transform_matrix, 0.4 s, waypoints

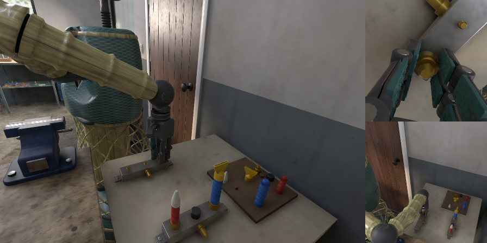R 584 -78 54, 0 0 -100, -98 -17 0, 25. Base. Camera 1009 -400 434, -64 64 -41, 69 72 5
matrix: 0.174 -0.985 0.001 0.584 -0.985 -0.174 -0.001 -0.078 0.001 0.000 -1.000 0.054; gripper: 0.025
base: 0.000 0.000 0.000

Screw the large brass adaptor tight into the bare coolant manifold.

matrix: 0.030 -1.000 0.000 0.585 -1.000 -0.030 -0.001 -0.078 0.001 0.000 -1.000 0.052; gripper: 0.000
base: 0.000 0.000 -0.001
